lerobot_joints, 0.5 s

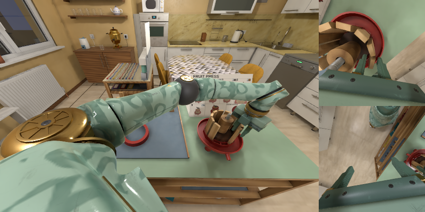R joints 132 59 -94 115 -112 133 -170, 390 -271 378, 0 0 -100, 0 100 0, 110. L joints 95 5 -91 49 -125 105 -1, 611 59 155, 0 0 -100, -21 -98 0, 30. Torso joints 308. Base. Head 50 40. Camera 133 65 563, 49 59 -64, 76 -64 0
{"right_j1.pos": 132.4, "right_j2.pos": 59.0, "right_j3.pos": -94.0, "right_j4.pos": 115.2, "right_j5.pos": -111.6, "right_j6.pos": 132.7, "right_j7.pos": -169.6, "right_grip.pos": 100, "left_j1.pos": 95.0, "left_j2.pos": 5.0, "left_j3.pos": -90.6, "left_j4.pos": 49.4, "left_j5.pos": -125.0, "left_j6.pos": 105.4, "left_j7.pos": -1.0, "left_grip.pos": 27, "t1.pos": 307.9, "forward.pos": 0.0, "left.pos": 0.0, "turn_left.pos": 0.0, "pan.pos": 49.9, "tilt.pos": 40.0}

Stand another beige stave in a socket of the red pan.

{"right_j1.pos": 132.4, "right_j2.pos": 58.9, "right_j3.pos": -93.9, "right_j4.pos": 115.2, "right_j5.pos": -111.5, "right_j6.pos": 132.8, "right_j7.pos": -169.5, "right_grip.pos": 100, "left_j1.pos": 101.0, "left_j2.pos": 11.8, "left_j3.pos": -88.8, "left_j4.pos": 59.3, "left_j5.pos": -125.8, "left_j6.pos": 113.3, "left_j7.pos": -2.8, "left_grip.pos": 27, "t1.pos": 307.8, "forward.pos": 0.0, "left.pos": 0.3, "turn_left.pos": 0.0, "pan.pos": 49.8, "tilt.pos": 40.0}
